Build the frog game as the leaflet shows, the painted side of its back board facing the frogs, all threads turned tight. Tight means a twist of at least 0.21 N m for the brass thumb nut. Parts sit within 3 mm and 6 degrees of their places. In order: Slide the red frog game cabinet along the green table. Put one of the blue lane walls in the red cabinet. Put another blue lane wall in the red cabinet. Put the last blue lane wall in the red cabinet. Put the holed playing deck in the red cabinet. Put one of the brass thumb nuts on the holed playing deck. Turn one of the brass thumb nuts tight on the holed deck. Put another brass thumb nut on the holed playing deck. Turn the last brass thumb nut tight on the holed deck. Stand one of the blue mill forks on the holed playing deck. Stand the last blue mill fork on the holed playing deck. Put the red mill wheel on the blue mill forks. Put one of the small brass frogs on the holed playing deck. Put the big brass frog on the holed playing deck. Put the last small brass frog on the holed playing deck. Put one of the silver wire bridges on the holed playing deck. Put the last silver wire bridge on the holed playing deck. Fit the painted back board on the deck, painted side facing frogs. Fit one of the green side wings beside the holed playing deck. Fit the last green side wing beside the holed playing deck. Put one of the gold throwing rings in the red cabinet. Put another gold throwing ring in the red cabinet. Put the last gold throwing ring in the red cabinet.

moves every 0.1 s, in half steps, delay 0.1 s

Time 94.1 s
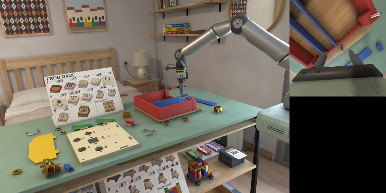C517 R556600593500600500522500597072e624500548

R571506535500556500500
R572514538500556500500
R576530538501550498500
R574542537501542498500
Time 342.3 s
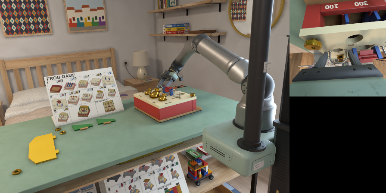C517 R519595601437567461551498414065e572522541

R514486508
R524474515
R530468520
R532466521
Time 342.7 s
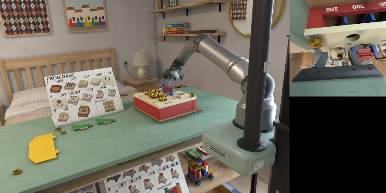C517 R523592603437567461551498414065e575521542

R527472517
R517480510
hold
R502498501
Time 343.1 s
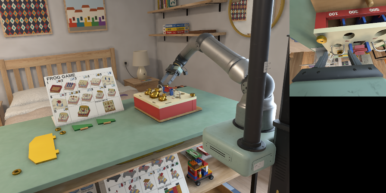C517 R528586606437567461551498414065e577521543

hold
R500500500
R500496500501500498540
R500480500503498500540
